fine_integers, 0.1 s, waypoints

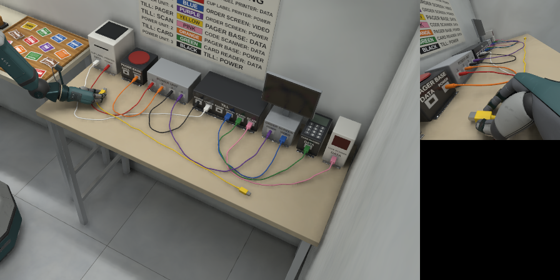R 581 517 861, 11 86 -50, 99 -12 0, 5, tips 16 32 124, 16 60 126, 7 44 68. Base. Camera 1504 -458 2039, -27 62 -74, 88 47 6
58063,51692,86131,-16950,-15013,-9816,515,1589,3179,12411,1571,5961,12587,650,4427,6788,0,0,0

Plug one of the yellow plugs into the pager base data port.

58170,51836,85963,-16075,-13717,-11088,0,1610,3751,12311,1648,5318,12464,647,4420,6790,-1,0,-4
